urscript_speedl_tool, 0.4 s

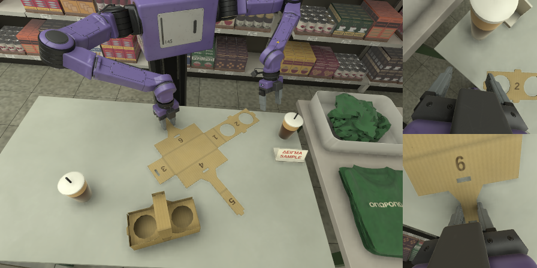R -93 753 589, 3 100 -4, -79 0 -61, 35. L 363 702 688, 22 90 -37, -86 0 -51, 80. Base. Camera 767, 6 81 58, 100 -7 0

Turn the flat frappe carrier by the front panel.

speedl(in_tool([0.026, -0.038, 0.002, 0.00, -0.01, 0.22]), a=5) # right
rq_move(171) # right
speedl(in_tool([0.000, 0.000, 0.000, 0.00, 0.00, 0.00]), a=5) # left
rq_move(38) # left
set_base([0.000, 0.000, 0.000])
